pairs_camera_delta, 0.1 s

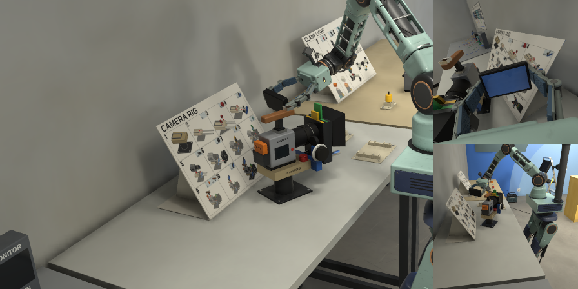R 194 -138 2015, -78 54 -31, -54 -35 76, 103. Base. Camera 870, -10 -92 -38

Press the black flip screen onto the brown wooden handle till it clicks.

position x=+1 y=-21 z=-53 rotation rx=-10.0 ry=-2.6 rz=+8.9 grip=-11 | base forward=+0 left=+0 turn_left=+0.0
